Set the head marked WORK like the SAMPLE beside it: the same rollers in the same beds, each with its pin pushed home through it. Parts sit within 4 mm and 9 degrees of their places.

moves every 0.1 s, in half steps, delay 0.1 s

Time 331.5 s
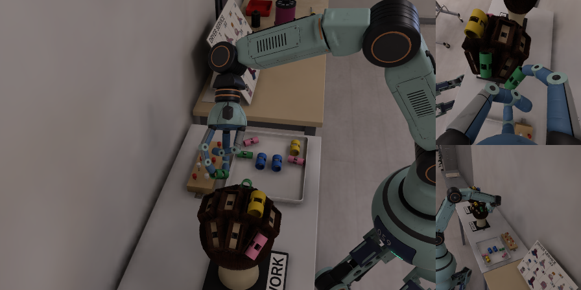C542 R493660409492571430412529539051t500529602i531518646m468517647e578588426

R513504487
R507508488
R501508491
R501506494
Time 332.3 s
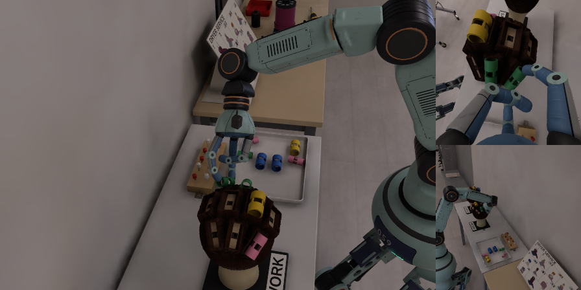C542 R496662406490572431413527540051t500529602i531518646m468517647e580586424

hold
hold
hold
hold
R499500497508496498500
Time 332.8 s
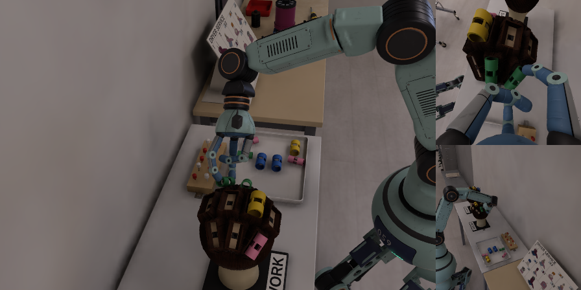C542 R496662406490572431413527540051t500529602i531518646m468517647e580586424

R498500492517492496500
R498502492514494497500
R499504494507496497500
R502504497503498499500
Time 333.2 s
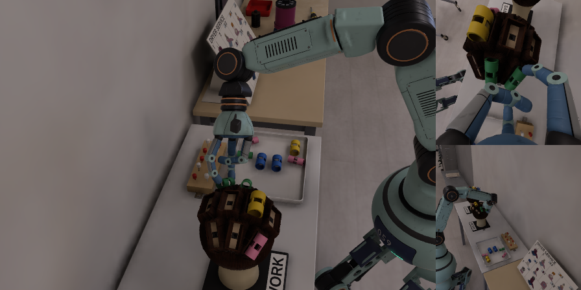C542 R496662405495578437411525539051t500529602i531518646m468517647e580587423

R502502497503498499500
hold
R500502500500500500500
hold
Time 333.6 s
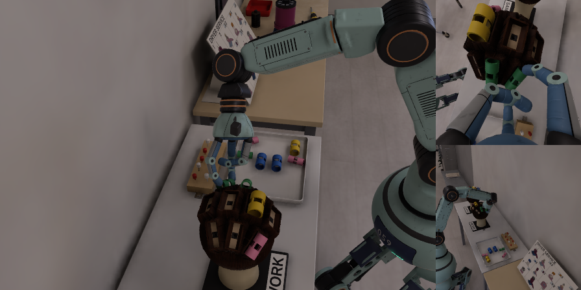C542 R496663404496579438411525538051t500529602i531518646m469517647e580587423

R500500500
hold
hold
Ri504502500m496502500
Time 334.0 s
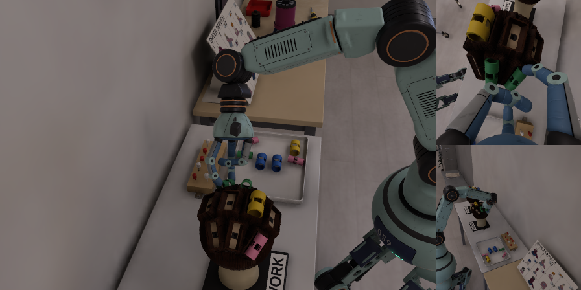C542 R496663404496579438411525538051t500529602i531518646m469517647e580587423

hold
Ri504502500m496502500
Rm498502500
Ri501501500
hold
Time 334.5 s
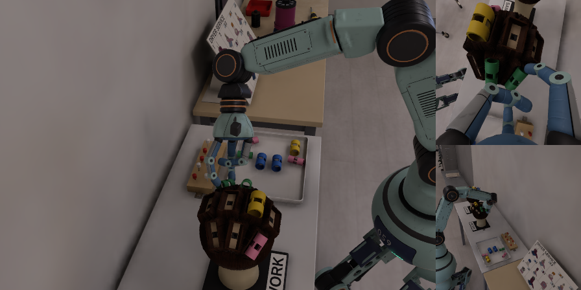C542 R496663404496579438411525538057t500529602i536520646m465520647e580587423

hold
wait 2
Rt500497506
Rt500497508
Rt500496508
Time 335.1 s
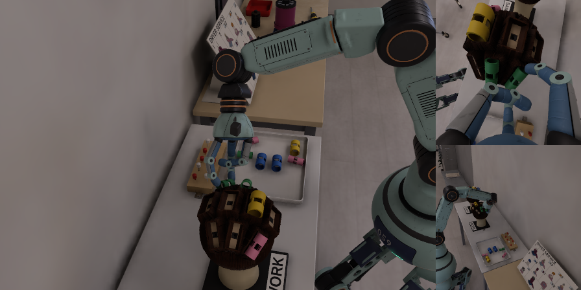C542 R496663404496579438411525538056t500526608i536520646m464520647e580587423

Rt500496508
Rt500496508
Rt500495508
Rt500495508
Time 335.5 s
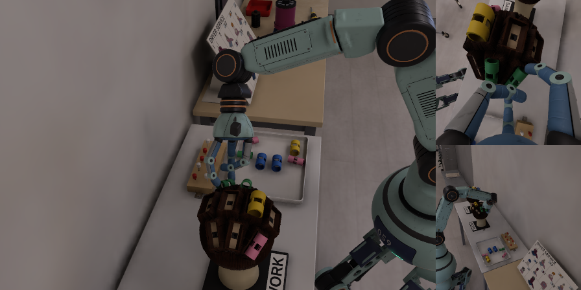C542 R496663404496579438411525538052t500521619i536520646m464520647e580587423

Rt500495508
Rt500494507
Rt500494506
Rt500495504
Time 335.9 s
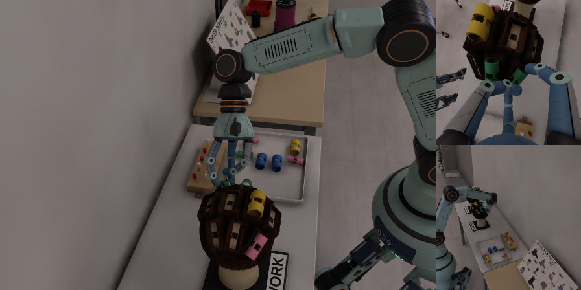C542 R496663404496579438411525538047t500513628i536520646m464520647e580587423

Rt500495504
R499498502t500495504
R498492508t500495504
R496486518t500495504
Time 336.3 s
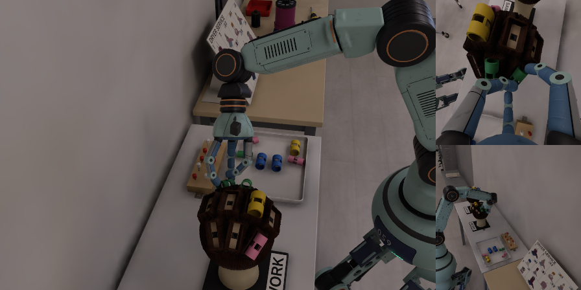C542 R495662405496579438411525538043t500507633i536520646m464520647e580587423

R497480531503500499500t500494504
R499480544506498499500t500494504
R505494560510496499500
R512512571513494498500
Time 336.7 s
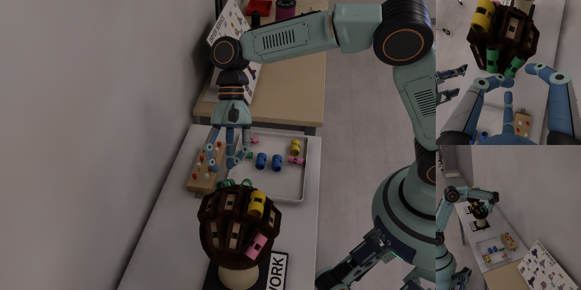C542 R496659415497581442411524538039t500501637i536520646m464520647e579587426

R521526581514494499500t500498500
R527538590519492500500t500498500
R530544589523490498500t500499500
R531548587524490496500t500500499
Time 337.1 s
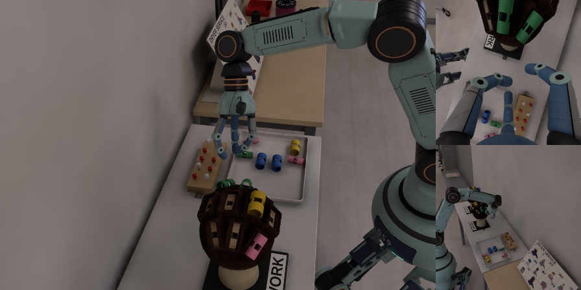C542 R501667434501588453409520535039t500499637i536520646m464520647e578588429

R532552585525490497500
R531552583525490497500t500500501
R532554581524490496500t500501502
R532556581524490496500
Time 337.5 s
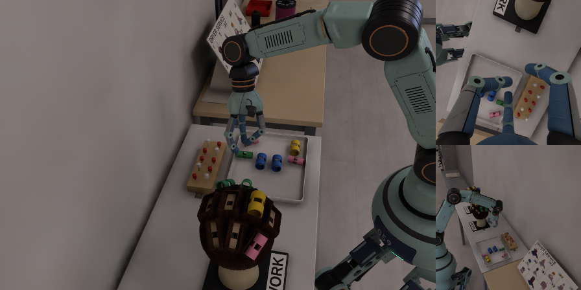C542 R509679453506595469406516531039t500500638i536520646m464520647e577589433

R533558579524490496500t500499502
R533560577524490496500t500498503
R529560574522490495500t500497503
R530560570519490495500t500497503
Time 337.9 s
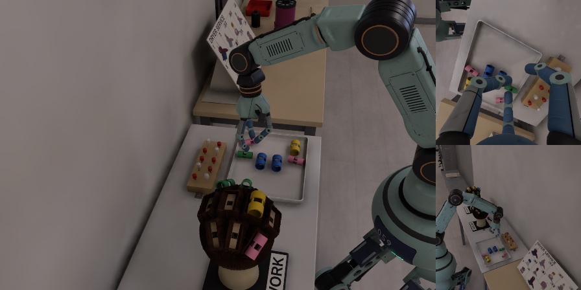C542 R516692471511598485405515527040t500498641i536520646m464520647e575590437

R526556561518492497500t500497503
R523554550515494498500
R517548529510496499500t500497503
R510542514506498499500t500497502
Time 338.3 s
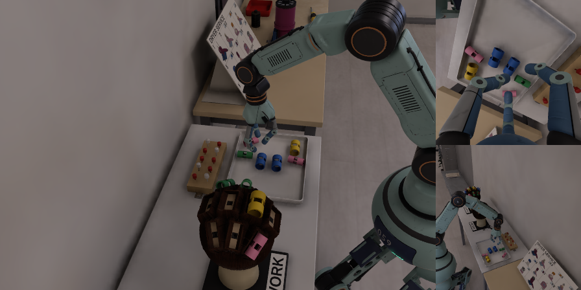C542 R522704482513599496404514523043t500494645i536520646m464520647e572593440

R505530503
R503520499t500499501
hold
R500502500
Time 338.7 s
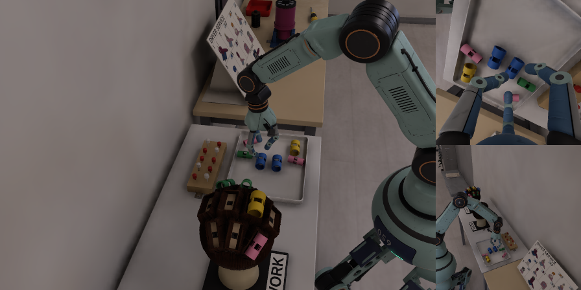C542 R522708482513599497404514523044t500492647i536520646m464520647e570594441

hold
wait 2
R501512498
R503524499
R504534500
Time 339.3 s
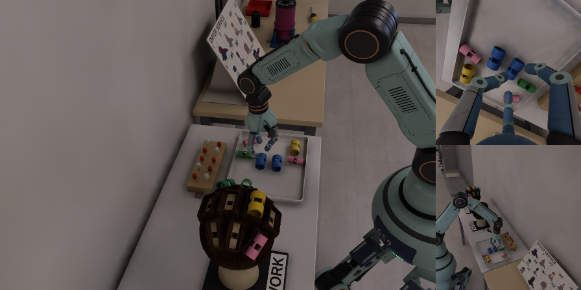C542 R523711482514599497404514523044t500492647i536520646m464520647e569595442

R506536499
R504534500
R503526499
R503518499
